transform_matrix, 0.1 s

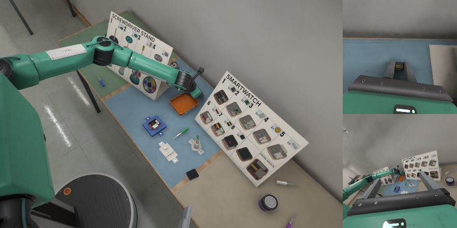R 493 -386 484, 62 76 -21, 67 -65 -37, 110. L 835 215 18, 57 4 -82, 6 -100 0, 26. Base. Camera 389 -402 1021, 21 48 -85, 92 -40 1
right matrix: 0.415 0.666 0.619 0.493 -0.093 -0.646 0.758 -0.386 0.905 -0.372 -0.206 0.484; gripper: 0.110
left matrix: 0.819 0.064 0.570 0.835 0.051 -0.998 0.039 0.215 0.571 -0.002 -0.821 0.018; gripper: 0.026
base: 0.000 0.000 0.000

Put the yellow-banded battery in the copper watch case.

right matrix: 0.414 0.667 0.620 0.493 -0.093 -0.646 0.757 -0.386 0.905 -0.371 -0.206 0.484
left matrix: 0.819 0.064 0.570 0.834 0.052 -0.998 0.038 0.214 0.571 -0.001 -0.821 0.018; gripper: 0.023
